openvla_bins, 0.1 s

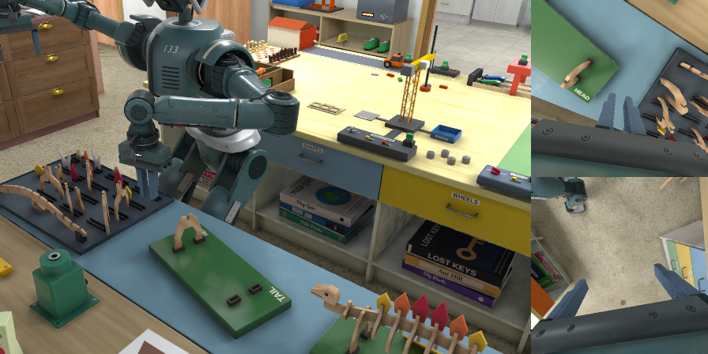R -813 -407 1649, -2 87 49, -73 33 -60, 110. L -269 35 1156, -2 88 48, -92 -21 33, 15. Base. Camera 745, 3 -87 -49

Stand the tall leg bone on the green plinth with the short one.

128 128 128 128 128 128 255 117 127 133 128 116 121 35 128 128 128
